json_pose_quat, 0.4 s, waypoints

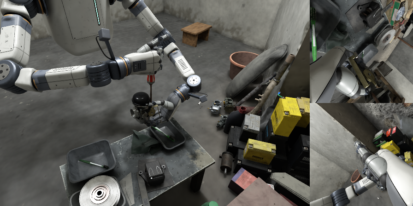R 378 130 632, -64 77 -6, 77 64 0, 0, tips 67 94 80, 22 42 70, 5 41 71, -11 37 69, -29 45 73. L 428 63 403, -18 -96 23, -16 25 95, 50, tips 12 -14 124, 23 -70 125, 5 -87 125, -17 -85 121, -26 -74 109. Camera 901 -217 916, -64 42 -64, 56 83 -2
{"right": {"position": [0.378, 0.130, 0.632], "rotation": [0.620, -0.310, -0.660, -0.290], "gripper": 0.000, "thumb": [0.067, 0.094, 0.080], "index": [0.022, 0.042, 0.070], "middle": [0.005, 0.041, 0.071], "ring": [-0.011, 0.037, 0.069], "little": [-0.029, 0.045, 0.073]}, "left": {"position": [0.428, 0.063, 0.403], "rotation": [0.783, 0.610, -0.122, 0.005], "gripper": 0.050, "thumb": [0.012, -0.014, 0.124], "index": [0.023, -0.070, 0.125], "middle": [0.005, -0.087, 0.125], "ring": [-0.017, -0.085, 0.121], "little": [-0.026, -0.074, 0.109]}}

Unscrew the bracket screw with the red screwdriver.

{"right": {"position": [0.407, 0.147, 0.637], "rotation": [0.542, -0.445, -0.570, -0.428], "thumb": [0.064, 0.096, 0.080], "index": [0.022, 0.043, 0.067], "middle": [0.005, 0.043, 0.068], "ring": [-0.011, 0.038, 0.065]}, "left": {"position": [0.431, 0.063, 0.405], "rotation": [0.778, 0.619, -0.056, 0.090], "gripper": 0.036, "thumb": [0.016, -0.040, 0.120], "index": [0.020, -0.056, 0.122], "middle": [0.005, -0.070, 0.122], "ring": [-0.010, -0.077, 0.120], "little": [-0.034, -0.073, 0.109]}}
